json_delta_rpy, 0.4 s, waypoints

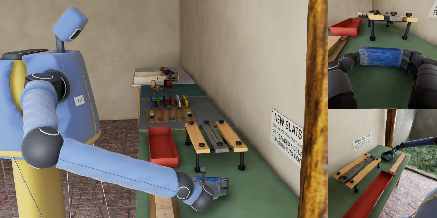R 779 -271 31, -3 97 -23, 100 4 1, 110, tips 0 -70 176, 15 63 178, -15 62 178. Base. Camera 925 -1608 650, -22 95 -23, 97 22 -3

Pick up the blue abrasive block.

{"arm": {"position": {"x": -0.1, "y": -3.1, "z": 6.7}, "rotation": {"roll": -0.4, "pitch": 0.0, "yaw": 0.5}, "grip": 0.82, "thumb": {"thumb_x": 0.0, "thumb_y": -5.2, "thumb_z": 0.1}, "index": {"index_x": 0.0, "index_y": 9.7, "index_z": -0.1}, "middle": {"middle_x": 0.0, "middle_y": 9.7, "middle_z": 0.0}}}
